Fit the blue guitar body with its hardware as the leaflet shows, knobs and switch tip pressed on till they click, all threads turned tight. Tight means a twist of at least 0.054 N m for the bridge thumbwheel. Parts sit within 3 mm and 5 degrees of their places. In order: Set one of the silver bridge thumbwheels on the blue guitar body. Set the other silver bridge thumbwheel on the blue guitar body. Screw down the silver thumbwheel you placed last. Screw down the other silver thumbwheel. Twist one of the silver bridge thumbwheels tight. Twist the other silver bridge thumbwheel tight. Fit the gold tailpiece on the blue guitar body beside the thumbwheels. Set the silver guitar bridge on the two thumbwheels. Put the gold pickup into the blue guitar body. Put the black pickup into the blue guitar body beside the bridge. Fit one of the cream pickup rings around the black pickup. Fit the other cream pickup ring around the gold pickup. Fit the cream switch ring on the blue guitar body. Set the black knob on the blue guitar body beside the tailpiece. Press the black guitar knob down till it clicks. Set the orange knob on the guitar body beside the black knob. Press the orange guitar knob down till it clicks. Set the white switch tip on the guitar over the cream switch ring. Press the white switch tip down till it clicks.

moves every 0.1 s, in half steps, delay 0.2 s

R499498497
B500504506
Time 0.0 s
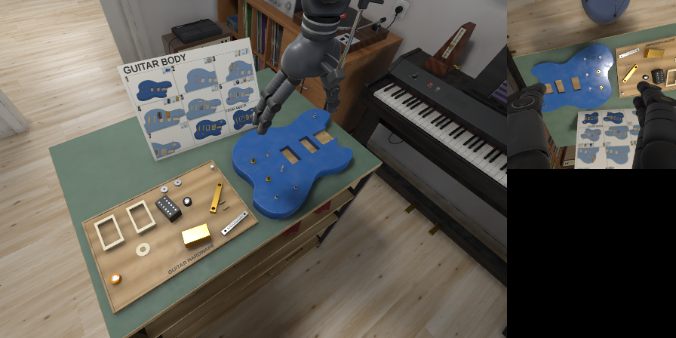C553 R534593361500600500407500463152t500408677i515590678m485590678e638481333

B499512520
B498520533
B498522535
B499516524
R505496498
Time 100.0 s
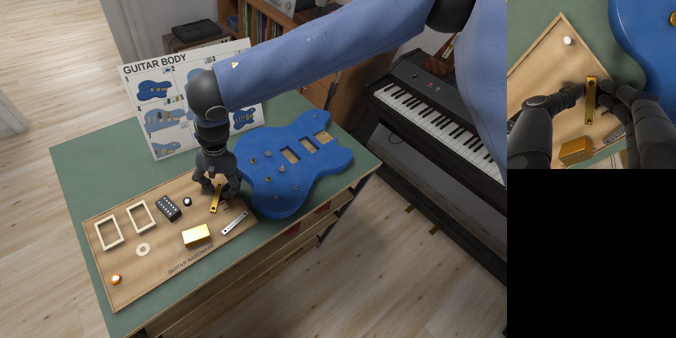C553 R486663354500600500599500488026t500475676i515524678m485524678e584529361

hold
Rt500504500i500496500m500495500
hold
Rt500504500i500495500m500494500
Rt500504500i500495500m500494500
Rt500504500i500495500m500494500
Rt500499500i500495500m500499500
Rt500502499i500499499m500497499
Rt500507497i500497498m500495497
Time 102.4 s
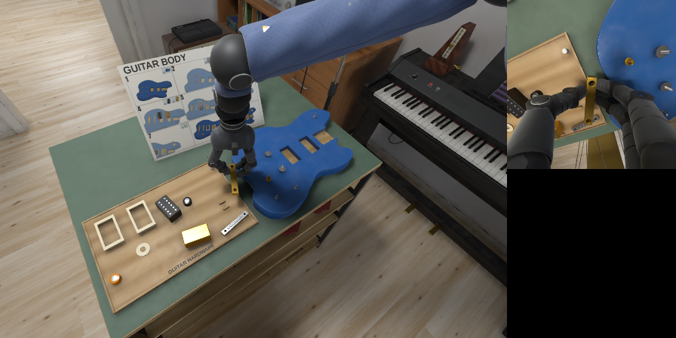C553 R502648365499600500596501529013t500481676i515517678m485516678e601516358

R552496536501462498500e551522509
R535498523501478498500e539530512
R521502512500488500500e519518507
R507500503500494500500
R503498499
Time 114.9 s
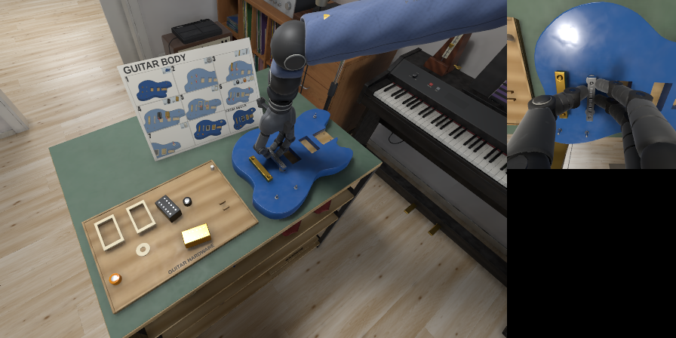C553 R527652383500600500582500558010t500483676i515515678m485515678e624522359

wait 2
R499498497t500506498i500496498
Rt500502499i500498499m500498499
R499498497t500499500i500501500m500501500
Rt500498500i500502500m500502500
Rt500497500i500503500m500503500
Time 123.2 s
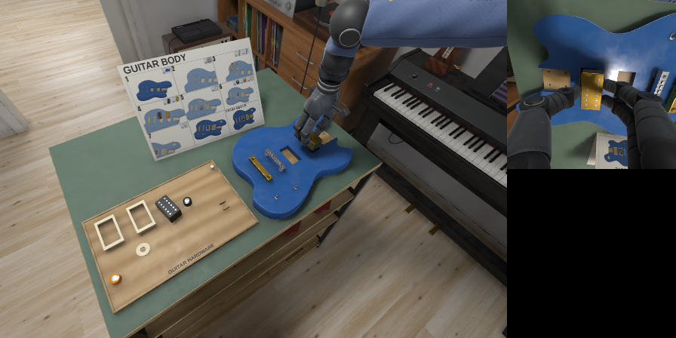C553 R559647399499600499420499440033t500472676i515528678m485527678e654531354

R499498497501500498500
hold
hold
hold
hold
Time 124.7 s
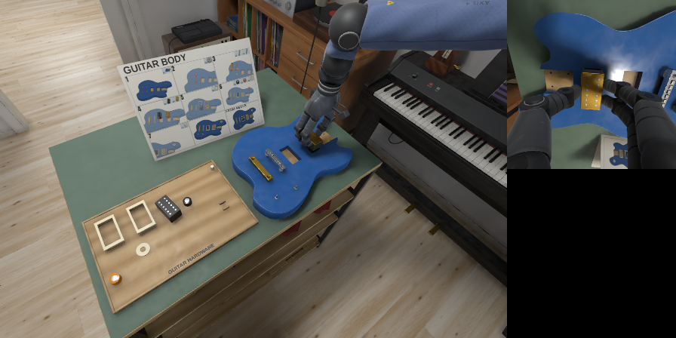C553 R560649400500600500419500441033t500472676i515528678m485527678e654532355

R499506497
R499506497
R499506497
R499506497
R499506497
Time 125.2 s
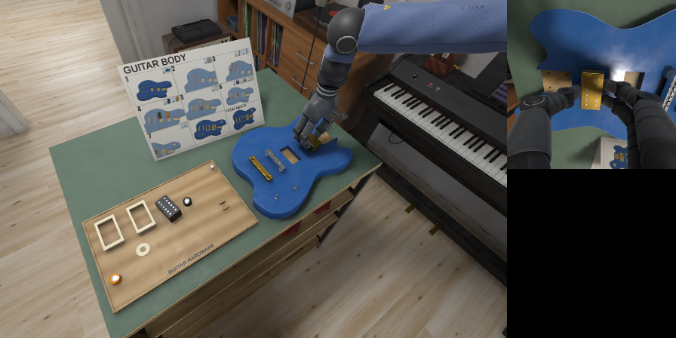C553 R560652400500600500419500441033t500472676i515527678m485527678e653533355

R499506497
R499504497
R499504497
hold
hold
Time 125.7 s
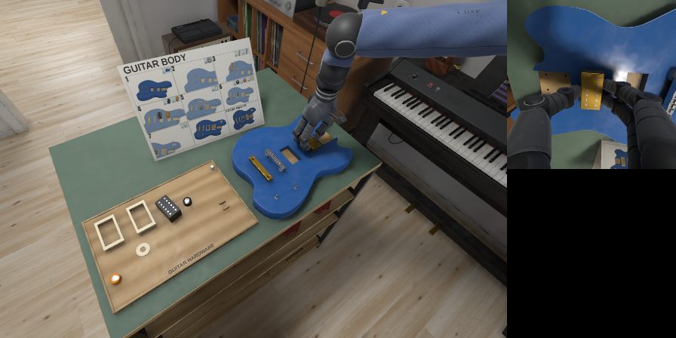C553 R560654400500600500419500441033t500472676i515527678m485527678e653535356

hold
R499498497t500507498i500495499m500494499
Rt500501500i500499500m500499500
R500498496t500498500i500501500m500501500
Rt500497500i500503500m500503500
Rt500497500i500504500m500504500
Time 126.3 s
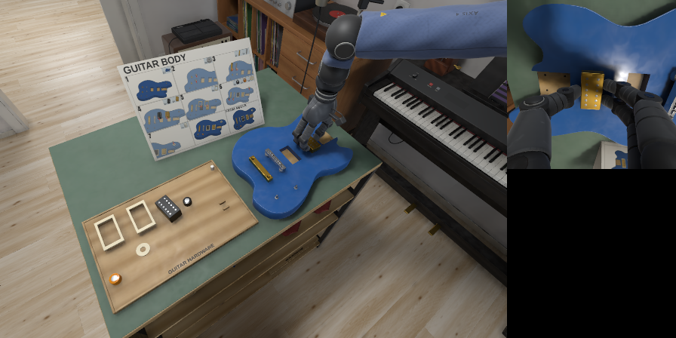C553 R560655400500600500419500441035t500471677i515528678m485528678e653535356

Rt500495500i500505500m500507500
Ri500504500m500507500
Rm500506500
R499496497t500497500i500504500m500506500
R497482496t500489500i500511500m500514500e501492498
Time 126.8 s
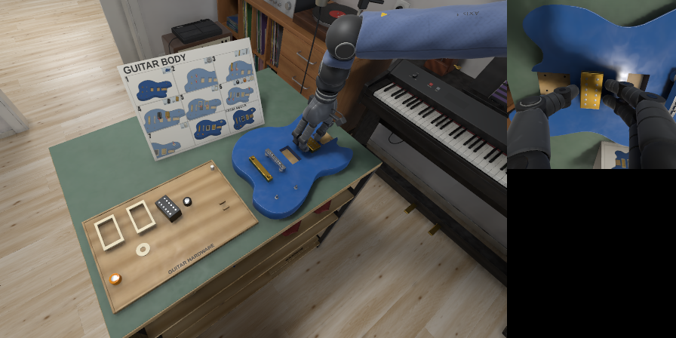C553 R560655400500600500419500441046t500465677i515533678m485534678e653535356

R494464495500498500500t500484500i500516500m500517500e497482496
R475448484500490500500m500512500e486474498
R451444468500480500500m500505500e471472502
R423454453500468500500e447472508
R401468442500460500500e430474513
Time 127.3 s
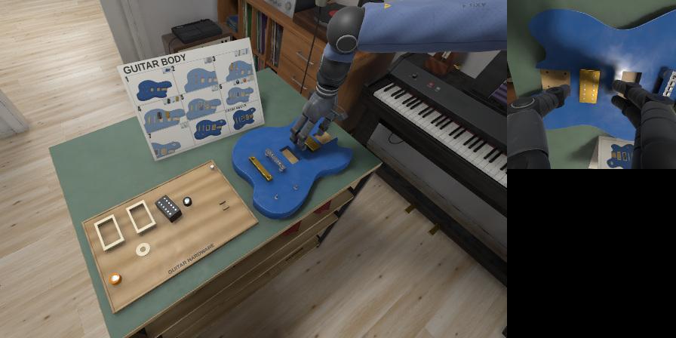C553 R556648398500600500422500437077t500450677i515548678m485551678e650529355

R391482435500454500500i500501500e417478516
R392490434500450500500e414482514
R394496434500448500500e407486514
R394500434500446500500e405492513
R392504434499444502500e403492509
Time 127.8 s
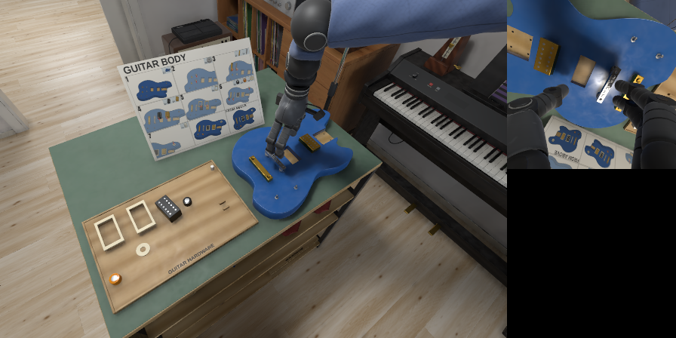C553 R533642384500600500449500414079t500448677i515550678m485551678e633523358

R392508434499444502500e403490505
R392508434499442502500
R394510434500442500500
R394512434500444500500e394498494
R394512434499446502500e394500490
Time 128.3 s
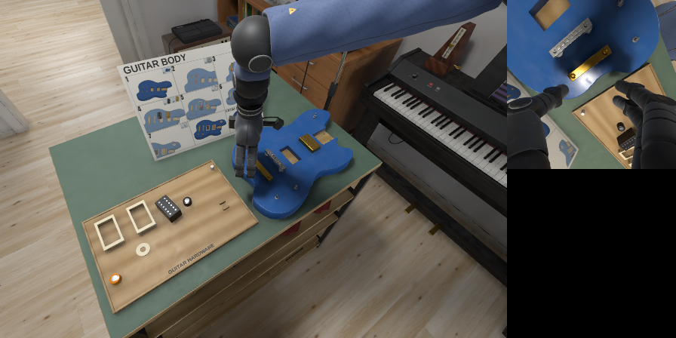C553 R501644365500600500505500400080t500448677i515550678m485551678e599519359

R394514434499446502500e394502485
R394516434499448502500e391506482
R394516434501450503500e391508477
R397516438501454503500e395510475
R413516446499464502500
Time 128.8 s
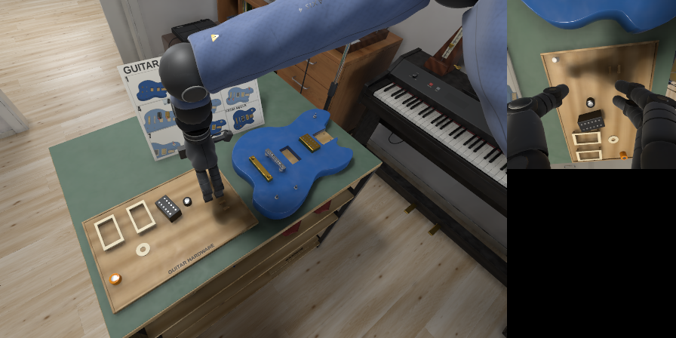C553 R473649348500600500553499415080t500448677i515550678m485551678e569518354

R432512457500474500500
R455506470502484501500
R472502480501490503500
R486500491
R495500496
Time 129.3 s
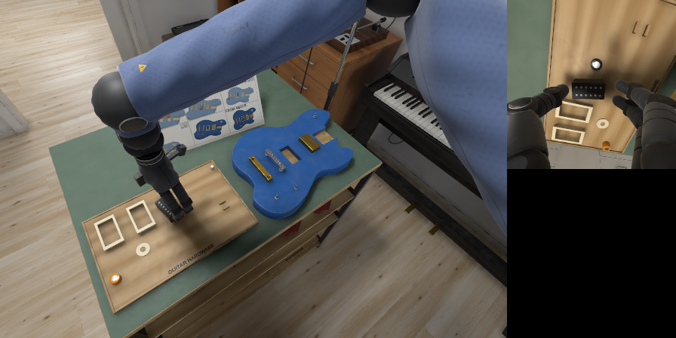C553 R454653337501600500573500432080t500448677i515550678m485551678e552520348

R497498496500500500500
hold
R499498497
hold
hold
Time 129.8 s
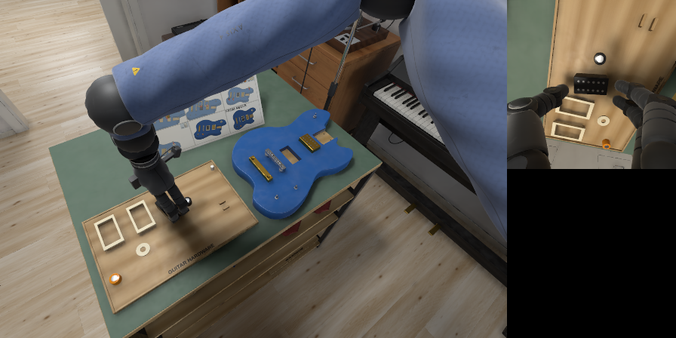C553 R452653336500600500574500433080t500448677i515550678m485551678e551520348

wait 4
R501500498
hold
hold
hold
R498504499
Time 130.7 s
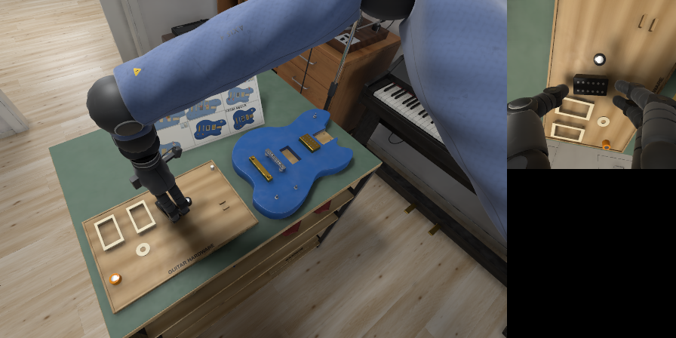C553 R453653336500600500574500433080t500448677i515550678m485551678e551520349

R500510500
R500518500
R498520499
R499518497
R499512497
R499508497
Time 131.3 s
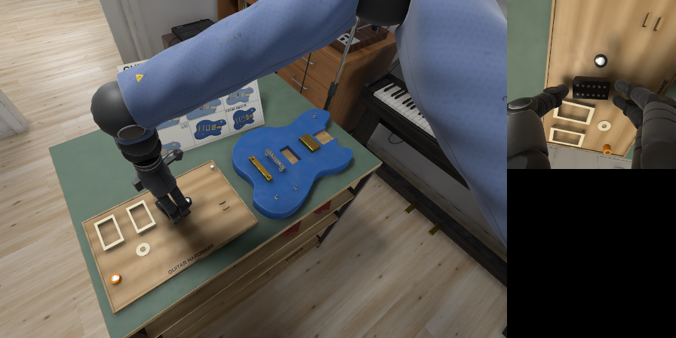C553 R453657337500600500574500433080t500448677i515550678m485551678e551523349

R499504497
hold
hold
hold
Rt500508500i500492500m500492500
Rt500512500i500488500m500488500
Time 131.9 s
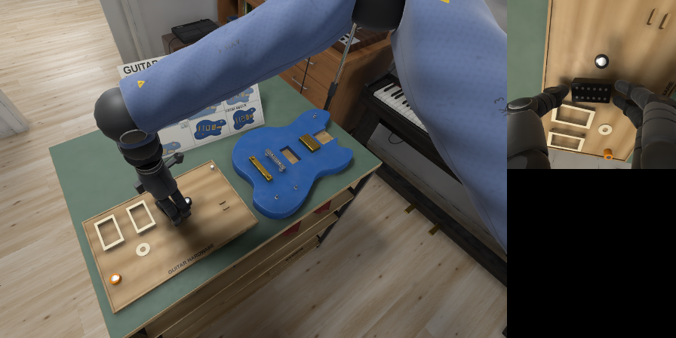C553 R453659337500600500574500433080t500448677i515550678m485551678e550524350

Rt500512500i500488500m500488500
Rt500500499i500501500m500500499
Rt500505499i500497499m500498499
Rt500512498i500493499m500493499
Rt500515497i500489498m500490498
hold
Rt500516497i500487498m500487498
hold
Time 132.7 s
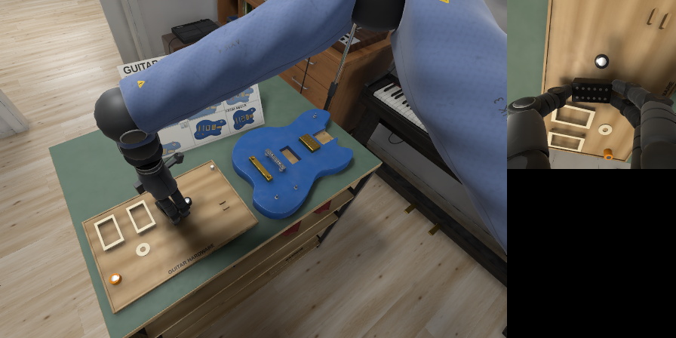C553 R453660337500600500574500433065t500456676i515544678m485544678e550525350

hold
R499492497
R501486498
R503474499e506484496
R510462502e515476496
R532452517500502500500e539472503
R556450531500504500500e563472512
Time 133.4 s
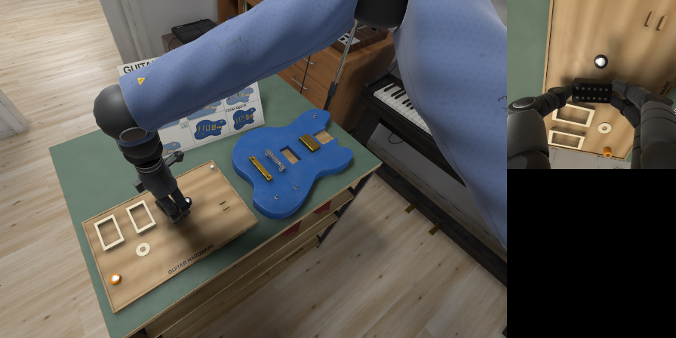C553 R453656337500600500574500433065t500456676i515544678m485544678e552521349

R577450543500504500500e583470517
R592454550500506500500e593472518
R599460553500506500500
R599464553499506497500
R599468553499508497500
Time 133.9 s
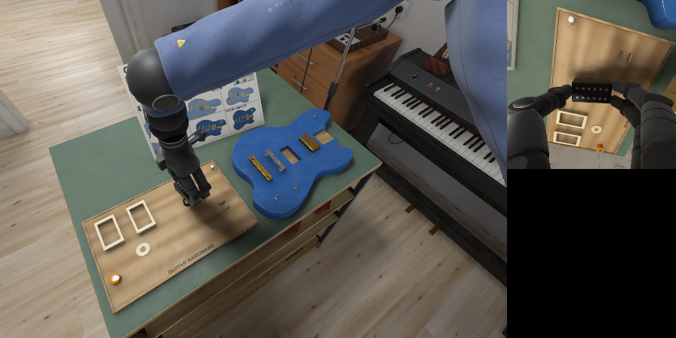C553 R472644348499600500571501430065t500456676i515544678m485544678e576512353

R599472553501508498500e598488509
R602478555501508498500e598490504
R602480555501508498500e595494501
R601486554500508500500e593500500
R602490555501508498500e591504499
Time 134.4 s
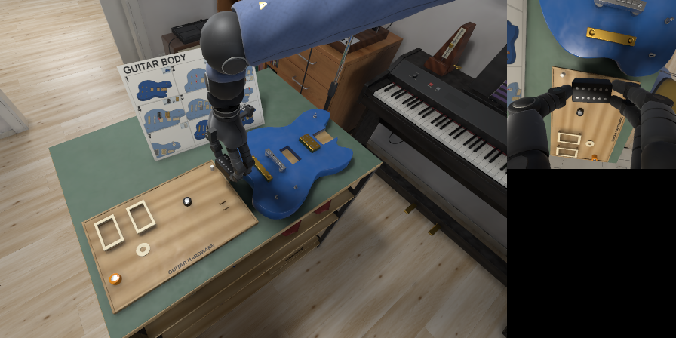C553 R497638361499600500567501426065t500456676i515544678m485544678e598509355

R602498555499506497500e587510499
R600504556499506497500e585516498
R598516555501506498500e591546508
R593528551501506498500e587562512
R576540540501506498500e562552509
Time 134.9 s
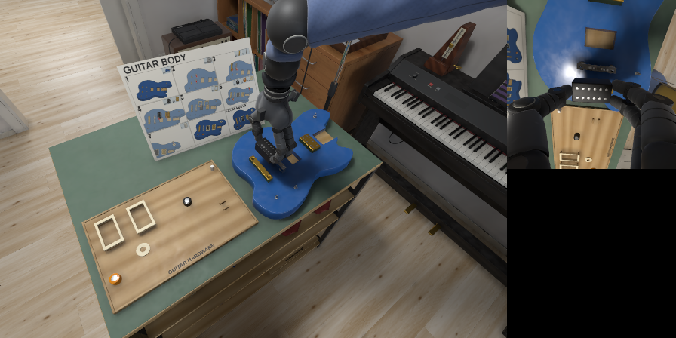C553 R527638379500600500562500421065t500456676i515544678m485544678e629513354

R552542527e537534506
R527532513503502499500e517524506
R511520505e506516505
R504510500
hold
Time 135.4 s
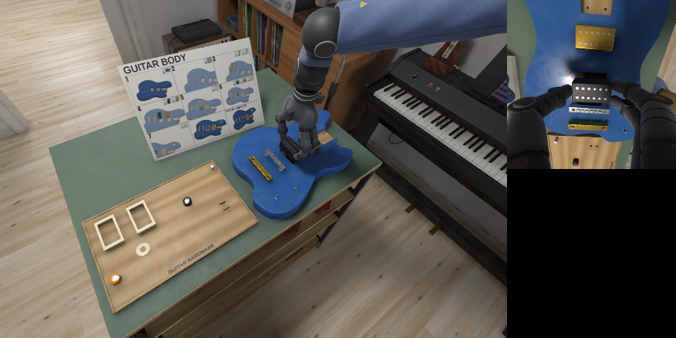C553 R542647387500600500559500419065t500456676i515543678m485544678e639521356

R501498498
hold
hold
hold
hold
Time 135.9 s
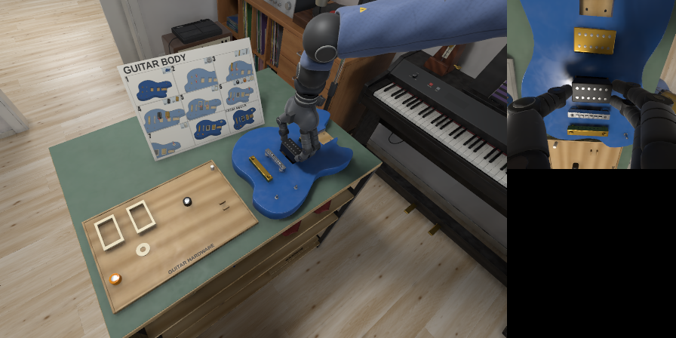C553 R543649388500600500559500419065t500456676i515543678m485544678e639522356

hold
hold
hold
R497494496
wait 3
R499500497
R499502497
R499504497497502501500
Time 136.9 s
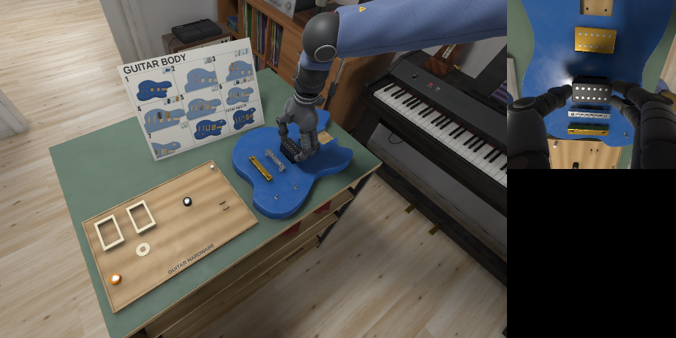C553 R543649388500600500559500419065t500456676i515543678m485544678e639522356

R499506497
R499506497500500500500
R499506497
R499506497
R499506497
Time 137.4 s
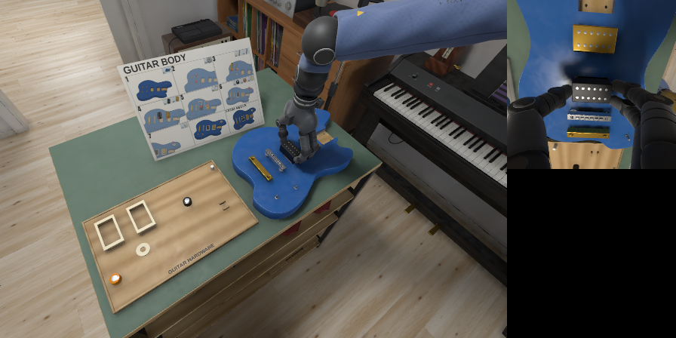C553 R543651388500600499558500419065t500456676i515543678m485544678e639524357

R499508497
R499496497
hold
hold
hold
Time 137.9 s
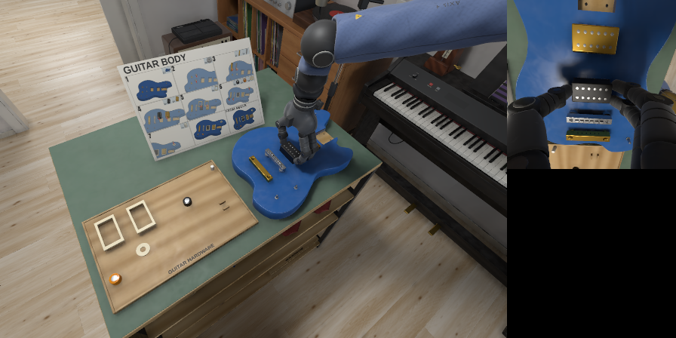C553 R543652388500600499558500419065t500456676i515543678m485544678e639525357

hold
hold
R497492496
R497486496
R499486497
R501490498
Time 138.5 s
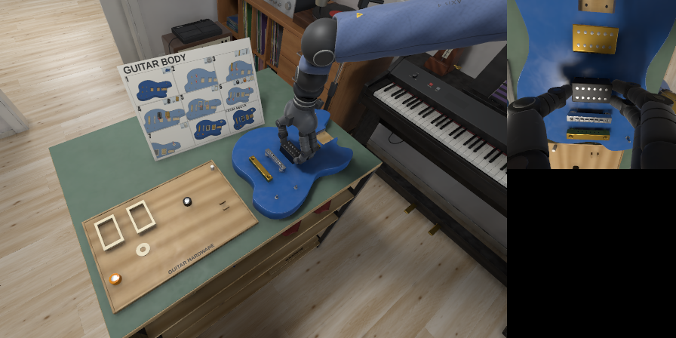C553 R543652388500600499558500419065t500456676i515543678m485544678e639524357

hold
hold
hold
R500496496500498500500
hold
hold
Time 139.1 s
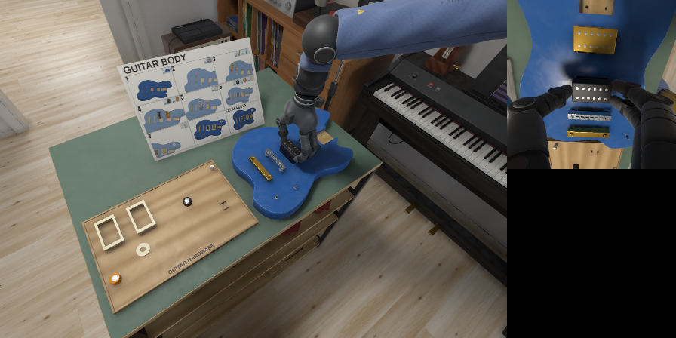C553 R543651388500600499559500419065t500456676i515543678m485544678e639524357

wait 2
R501500498501500498500
R501504498
R499508497
R500506496
R500506496
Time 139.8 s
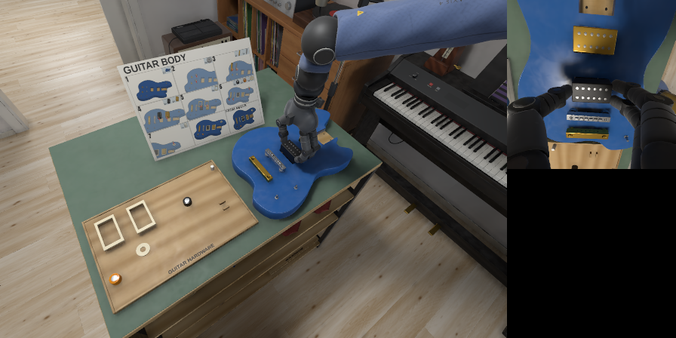C553 R543652388500600499559499419065t500456676i515543678m485544678e639524357

R500506496
R499508497
R499506497
R499504497
R499500497
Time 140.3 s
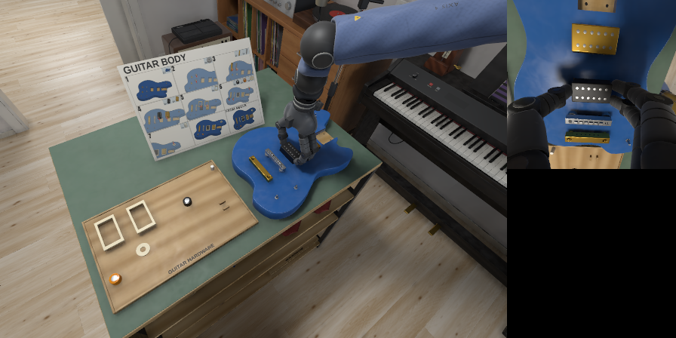C553 R543654388500600499559499419065t500456676i515543678m485543678e639526358

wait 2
R500498496t500512498i500490498m500491499
Rt500504500i500497500m500497500
R499498497t500499500i500501500m500501500
R499498497t500498500i500503500m500502500
Rt500497500i500504500m500504500
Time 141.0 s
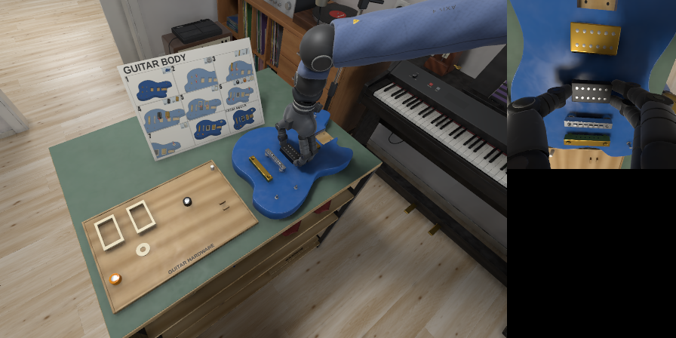C553 R543655388500600500559500419065t500455676i515543678m485543678e639526358

Rt500497500i500505500m500505500
Rt500494500i500507500m500506500
Rt500493500i500507500m500506500
Rt500495500i500506500m500505500
R499490497t500510500i500491500m500491500
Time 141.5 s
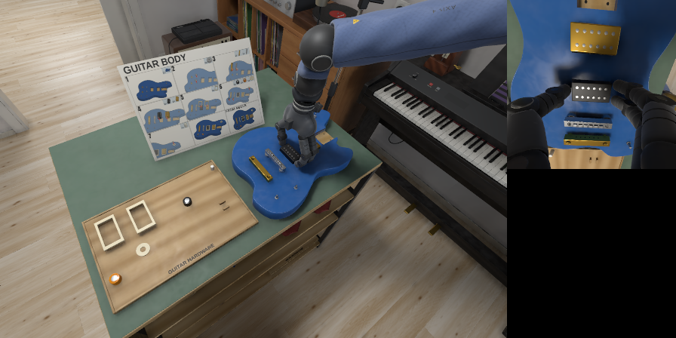C553 R543655388500600499559499419077t500450677i515549678m485549678e638526358

R499474497t500512500i500488500m500488500
R487456490500504500500t500512500i500488500m500488500
R466442479500512500500t500511500i500488500m500488500e480472495
R437444466500522500500t500506499i500496500m500496500e456472499
R409454453500532500500t500518496i500487498m500487498e430480507
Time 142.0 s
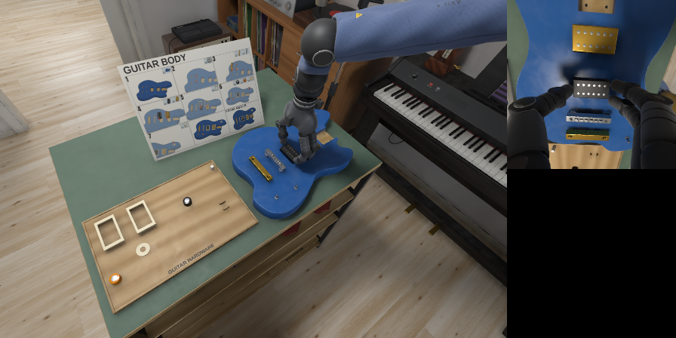C553 R542649387500600499557499418059t500459677i515540678m485540678e637522357

R396472444501540498500t500501500i500499500m500499500e416494514
R390484442500544500500t500510498i500491499m500491499e411502515
R391494440500546500500t500495502i500501501m500502501e409508515
R391498440500546500500e405514513
R391500440500548500500e403516509
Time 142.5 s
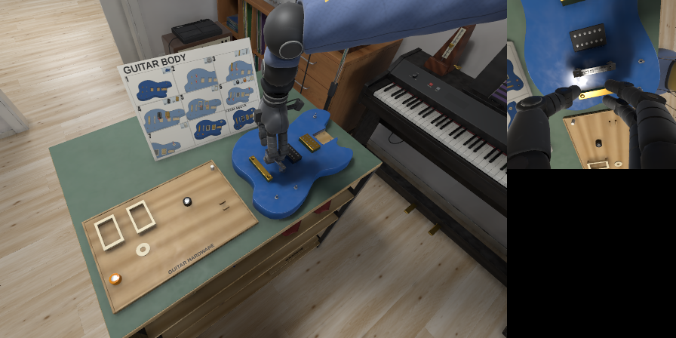C553 R516641374500600500527500404036t500471675i515530677m485530677e615519359

R391504440499550502500e403516505
R391506440501552503500
R391508440502552501500t500499500
R391510440500550500500e395518493
R390512442499550502500e387498478
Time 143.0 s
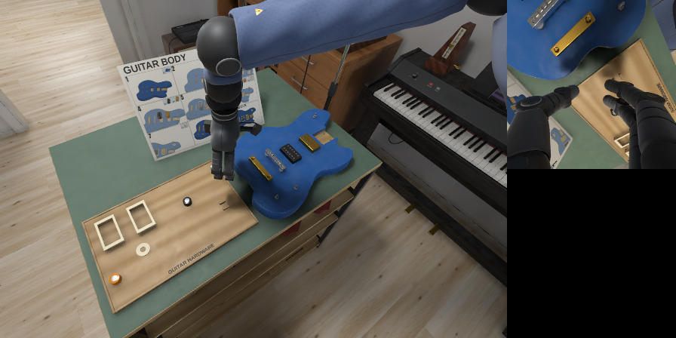C553 R487643358500600500481500402043t500467677i515532678m485532678e587523360

R391512440501550503500e392502476
R393512441502548501500e397524480
R395516442502546501500e397540480
R392518443501542503500e397538474
R403516448501536503500
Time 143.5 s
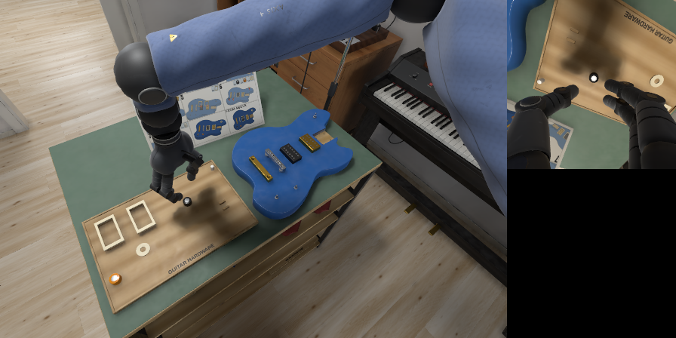C553 R461646344501600500442500418044t500466677i515532678m485532678e563524355

R419512455499528502500e422524472
R443510466500520500500e441502470
R464506478502512501500e461492475
R480502486501506503500e480494486
R492498494
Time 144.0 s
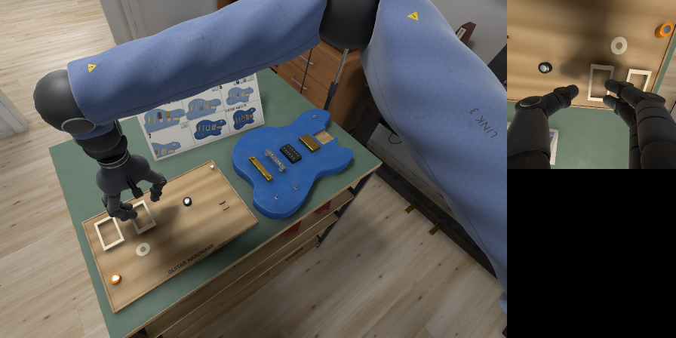C553 R438651332501600500420501440044t500466677i515532678m485532678e540530346

hold
hold
hold
hold
hold
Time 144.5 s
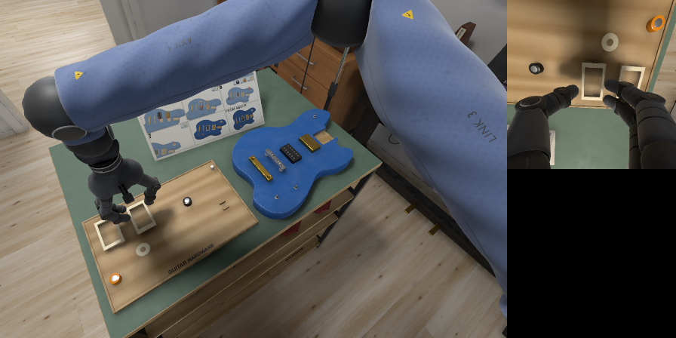C553 R435651331500600500419500442044t500466677i515532678m485532678e537528345

R499498497
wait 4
R499500497
hold
hold
hold
R495506496
R493516492
R493526492
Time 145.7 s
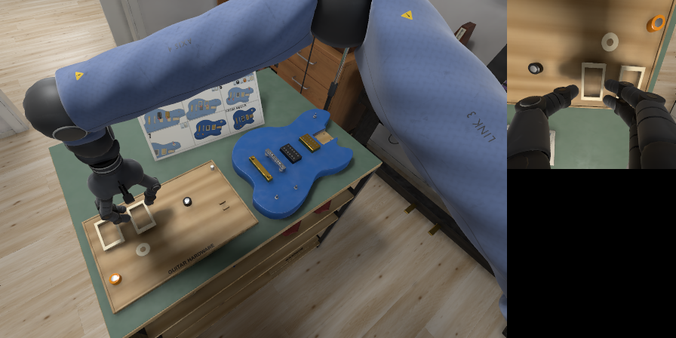C553 R435651331500600500419500442044t500466677i515532678m485532678e537528345

R495530496
R499526497
R501520498
R499514497
R499508497
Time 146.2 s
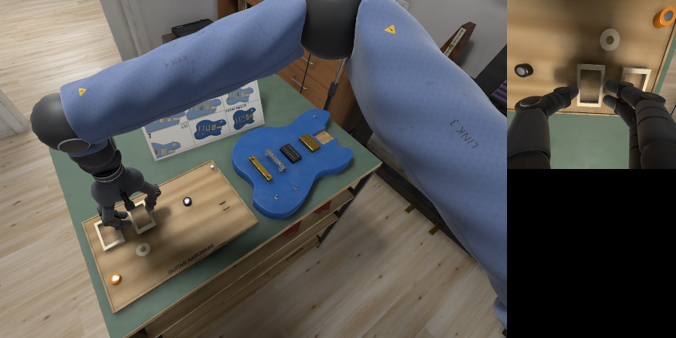C553 R434659330500600500419500442044t500466677i515532678m485532678e535534345

hold
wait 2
Rt500508500i500492500m500492500
Rt500512500i500488500m500488500
Rt500512500i500488500m500488500
Rt500504500i500497500m500497500
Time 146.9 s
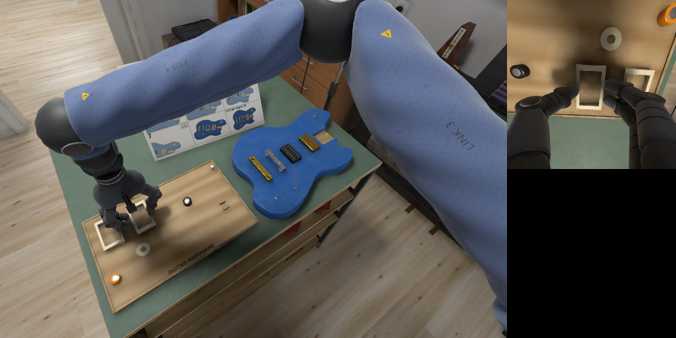C553 R434660330500600500419500442037t500469677i515529678m485529678e535535345

Rt500503499i500498499m500498499
Rt500506497i500496498m500496498
Rt500508497i500494498m500494498
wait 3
R499496497
R501488498
R504474500
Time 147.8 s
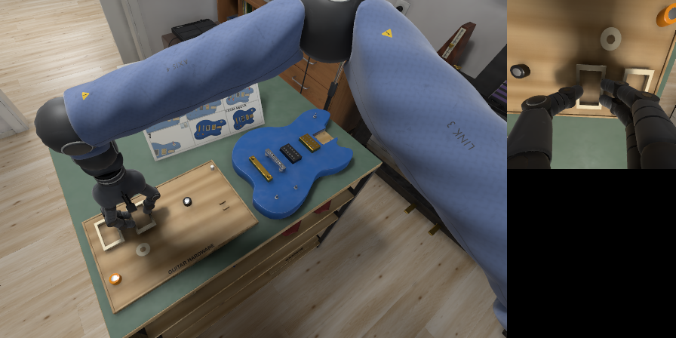C553 R434660330500600500419500442028t500474677i515525678m485525678e535535345

R512462503
R535456514e533470509
R560456528e558466518
R583458544e581470529
R598464551e595476534
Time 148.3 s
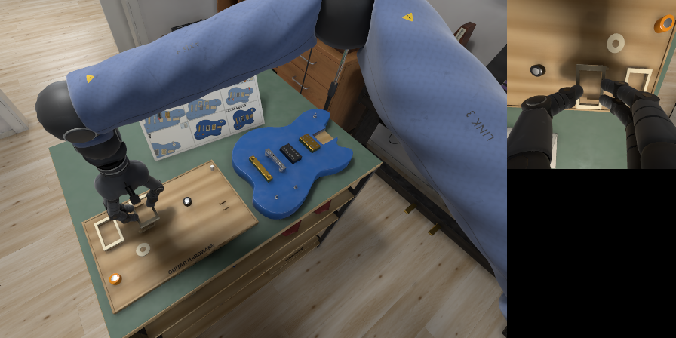C553 R441651334500600500419500442028t500474677i515525678m485525678e543527348

R603468553e602476533
R604472551e599482529
R603476553e601486525
R605478554e601488521
R605484554e601492517
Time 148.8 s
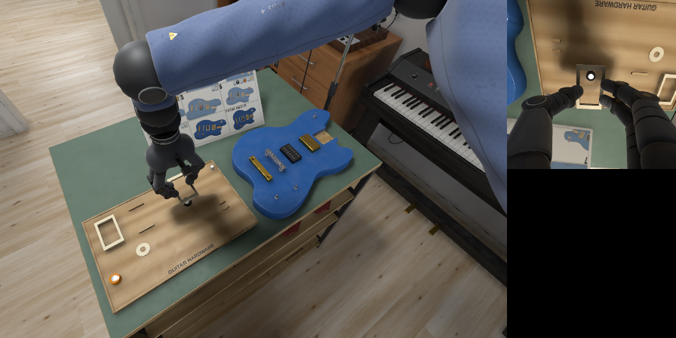C553 R466644347499600500419499442028t500474677i515525678m485525678e566522355

R605484554e600492512
R606486552e600496509
R605488554e599500507
R605492554e598502504
R607496555e599504500
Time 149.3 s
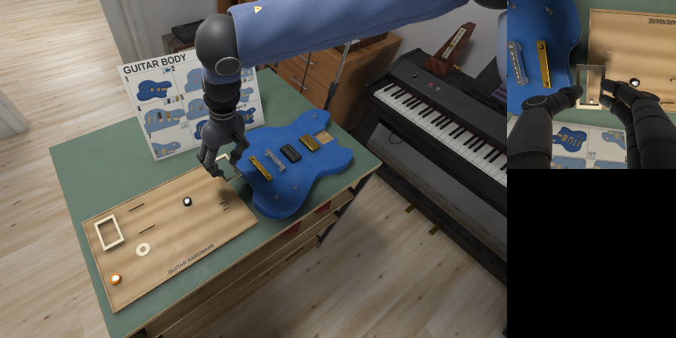C553 R497640364499600500419499442028t500474677i515525678m485525678e601518359

R606498552e594508498
R605502554e588512495
R605510554e587516494
R602518550e582522495
R584522542e566524496
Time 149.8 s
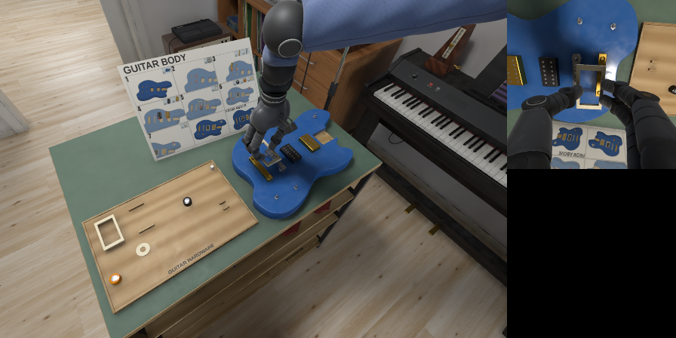C553 R526641379499600500419499442028t500474677i515525678m485525678e627520358

R562526532e546522497
R538522518e524520500
R521516508
R508506502
R503502499
